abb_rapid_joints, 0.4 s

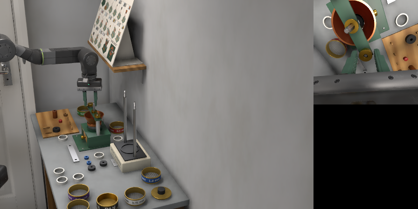R joints 49 36 58 0 86 117, 388 -471 169, 0 0 -100, -26 97 0, 35. Torso joints 273. Base. Camera -1303 -1129 989, 89 18 -42, 21 -98 2
MoveAbsJ [48.5,36.1,58.2,-0.2,85.7,116.7], vmax, fine, tool0;
g_MoveTo 35.3;
Set_torso [273.1];
Set_base [0.0,0.0,0.0];

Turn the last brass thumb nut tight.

MoveAbsJ [48.5,36.1,58.2,-0.2,85.6,64.9], vmax, fine, tool0;
Set_base [0.2,0.1,0.0];
